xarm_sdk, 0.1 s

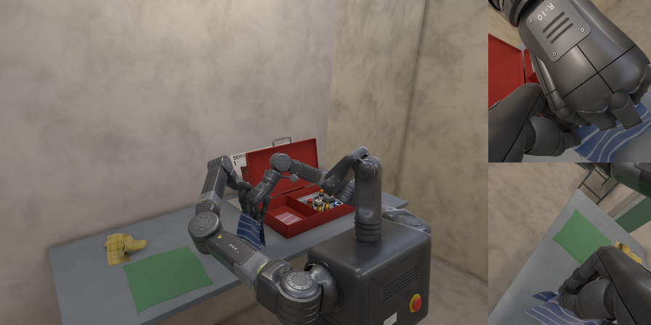R 495 2 169, 0 0 -100, 1 100 0, 0, tips 15 39 125, 21 51 126, 4 50 126, -13 47 122, -28 49 109. L 584 1 169, 0 0 -100, 0 100 0, 0, tips 14 -38 126, 19 -53 126, 4 -52 127, -13 -47 122, -28 -49 109. Base. Camera -382 650 782, 78 -52 -34, -56 -83 -1
right.set_servo_cartesian([495.3, 1.8, 169.4, -179.9, 0.0, 179.6])
right.set_gripper_position(0)
right.move_thumb(14.6, 39.3, 125.3)
right.move_index(20.9, 51.0, 125.7)
right.move_middle(3.9, 50.3, 125.7)
right.move_ring(-12.8, 46.8, 121.6)
right.move_little(-27.9, 48.9, 109.4)
left.set_servo_cartesian([584.1, 0.6, 168.8, 179.8, -0.1, 179.9])
left.set_gripper_position(0)
left.move_thumb(14.0, -37.8, 125.9)
left.move_index(18.9, -53.3, 126.4)
left.move_middle(4.1, -51.8, 126.6)
left.move_ring(-12.6, -46.8, 122.0)
left.move_little(-28.0, -48.5, 109.2)
base.move(0.0, 0.0, 0.0)

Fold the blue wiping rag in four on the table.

right.set_servo_cartesian([501.4, 16.1, 152.3, -179.6, 0.2, 180.2])
right.move_thumb(17.7, 65.5, 114.6)
right.move_index(19.5, 36.3, 119.8)
right.move_middle(4.7, 43.6, 122.4)
right.move_ring(-12.8, 46.6, 121.5)
right.move_little(-27.8, 49.1, 109.3)
left.set_servo_cartesian([591.0, 15.7, 151.6, 179.7, -0.1, 179.9])
left.move_thumb(18.1, -65.8, 115.1)
left.move_index(19.5, -37.6, 120.6)
left.move_middle(4.6, -43.6, 122.4)
left.move_ring(-12.6, -47.6, 122.0)
left.move_little(-27.9, -49.3, 109.1)
